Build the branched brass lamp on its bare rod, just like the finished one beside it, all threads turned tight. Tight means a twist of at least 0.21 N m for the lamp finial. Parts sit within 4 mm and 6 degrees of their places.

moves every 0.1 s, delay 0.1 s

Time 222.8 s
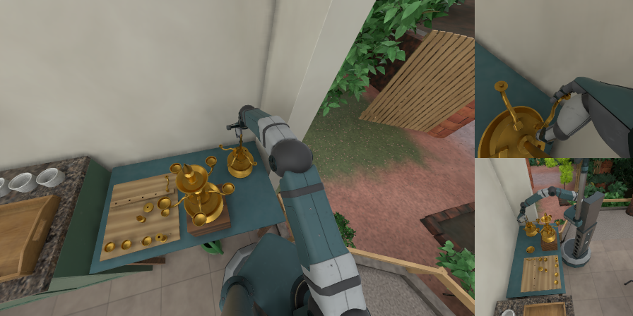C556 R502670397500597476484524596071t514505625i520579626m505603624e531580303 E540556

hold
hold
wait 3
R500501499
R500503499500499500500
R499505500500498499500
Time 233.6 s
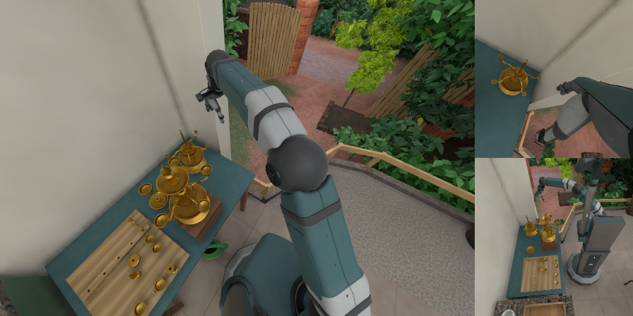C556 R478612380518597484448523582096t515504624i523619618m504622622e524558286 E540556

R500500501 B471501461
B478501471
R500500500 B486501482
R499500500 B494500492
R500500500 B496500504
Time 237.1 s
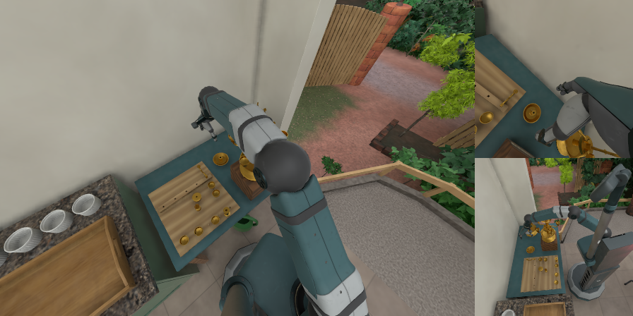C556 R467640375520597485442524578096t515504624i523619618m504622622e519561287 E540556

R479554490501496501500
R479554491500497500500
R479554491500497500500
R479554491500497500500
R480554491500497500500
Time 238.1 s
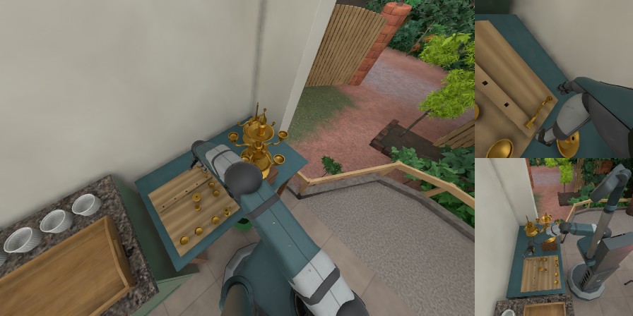C556 R447698367521597487433524571096t515504624i523619618m504622622e502594295 E540556

R499515499
R500507499
hold
hold
hold
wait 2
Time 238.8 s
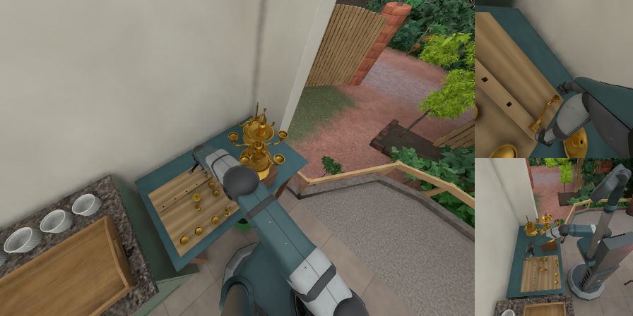C556 R447703367521597487433524571096t515504624i523619618m504622622e502597295 E540556

hold
R501503499
R502508498
R502515498
R502518498
R502516498
R502511498
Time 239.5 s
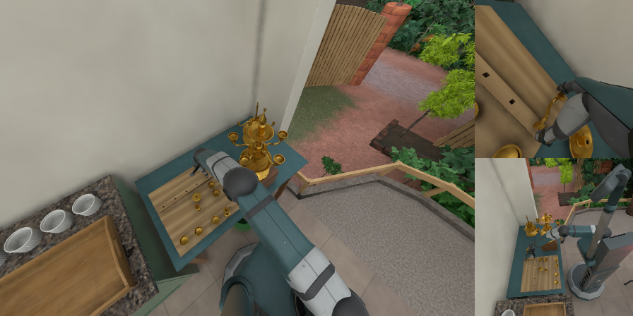C556 R447708366521597487433524571096t515504624i523619618m504622622e501600295 E540556

R501506499
hold
hold
hold
Rt500504500i498475507m500473503
hold
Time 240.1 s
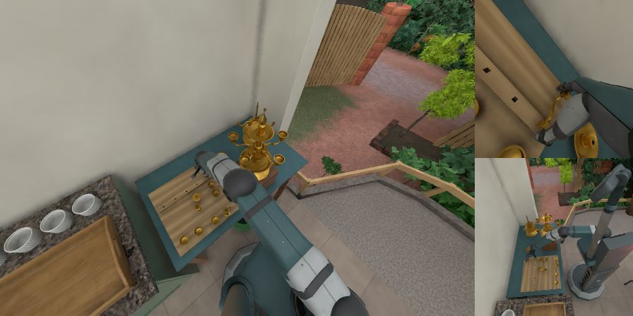C556 R448711365521597487433524571096t515504624i523618619m504621622e501602296 E540556

Ri499477504
Rt500499501i500485501m500501501
Rt500501500i500499500m500497501
Rt500509501i500498501m500494501
Rt501516500i500495501m500489501
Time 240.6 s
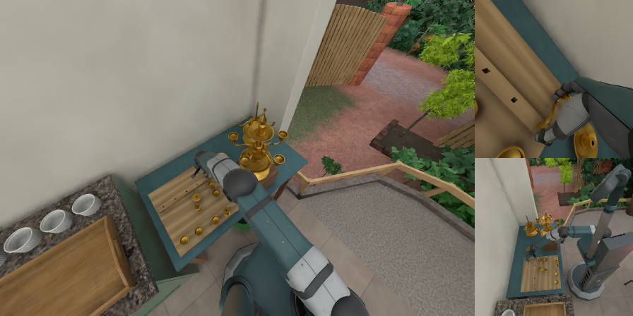C556 R448711366521597488433523571079t515503624i521588625m504606625e501602296 E540556

Rt501520499i499490500m501488501
Ri499492500
Ri500495500m501488502
Rt500518499
R500500500499500499500
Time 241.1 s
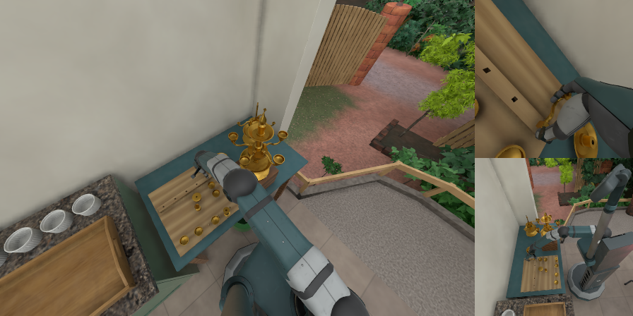C556 R448711365521597487433524570071t516506624i521581626m504604624e501602296 E540556

R499499501
R499498501
R500496500500500500500
R500494500
R500494501
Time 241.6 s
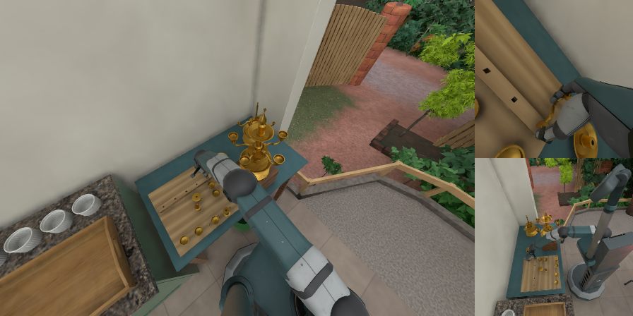C556 R448711365522597486433525570070t516506625i521579626m504604624e501603296 E540556

hold
R500498500
hold
Rt498518499
R500498500
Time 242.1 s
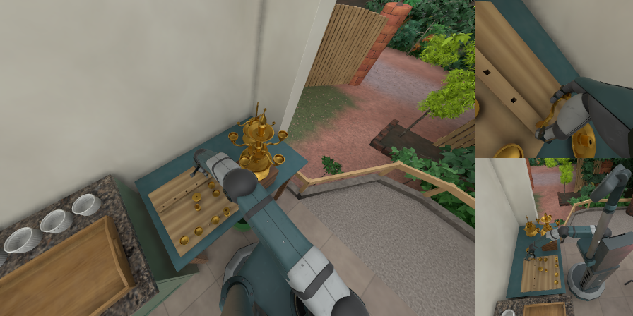C556 R448709365522597486433525570070t516506625i521579626m504604624e501602296 E540556

R500495500
R500490500
R500484500
R501477501
R504467502
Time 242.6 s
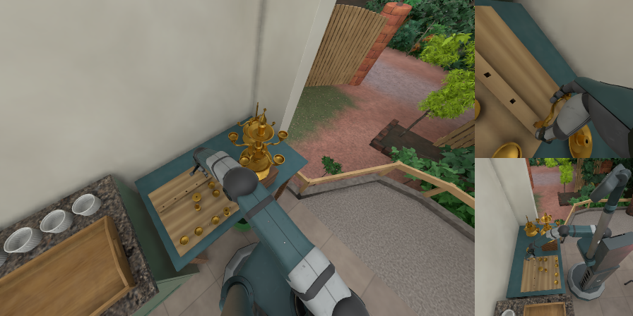C556 R448705366522597486433525570070t516506625i521579626m504604624e501599295 E540556

R508458503500502500500
R512450505500503500500
R516444507500504500500
R518442508499505500500
R519442509499505500500
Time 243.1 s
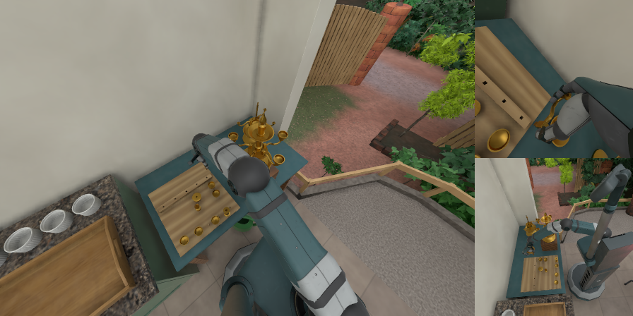C556 R453679368521597485437524573070t516506625i521579626m504604624e508578292 E540556

R520442509500505500500
R520442509500505500500
R520442510500505500500
R520442510500504500500
R521443510499505500500
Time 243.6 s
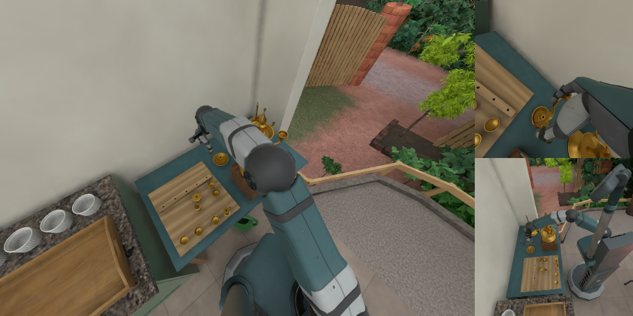C556 R463650373518597484443524578070t516506625i521579626m504604624e515565288 E540556

R520442509499505500500
R520444509500505500500
R519446509500504500500t497518499m501487502
R517454508500504500500
R514463507500503500500
